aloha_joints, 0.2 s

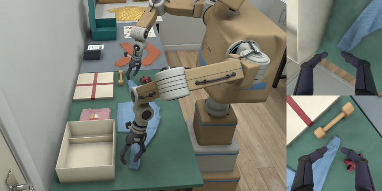R joints 93 31 -125 92 -58 -15 -80, 453 -320 859, 23 -16 -96, -63 -78 -3, 36, tips 0 -27 146, 0 26 146. L joints 97 25 -133 94 -57 -15 -170, 444 325 858, 24 23 -94, -82 -48 -32, 35, tips 0 26 146, 0 -25 146. Torso joints 556. Base. Camera 392 987 1694, -1 -80 -60, -100 2 -1
[1.691, 0.444, -2.325, 1.649, -0.988, -0.269, -2.969, 0.28, 0.000, 0.026, 0.146, 0.000, -0.025, 0.146, 1.627, 0.538, -2.176, 1.604, -1.010, -0.269, -1.394, 0.28, 0.000, -0.027, 0.146, 0.000, 0.026, 0.146, 0.556, 0.000, 0.000, 0.000]

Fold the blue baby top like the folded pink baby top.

[1.744, 0.492, -2.276, 1.743, -1.036, -0.258, -2.828, 0.28, 0.000, 0.026, 0.146, 0.000, -0.026, 0.146, 1.693, 0.570, -2.166, 1.721, -1.046, -0.265, -1.423, 0.29, 0.000, -0.026, 0.146, 0.000, 0.027, 0.147, 0.556, 0.000, 0.000, 0.000]
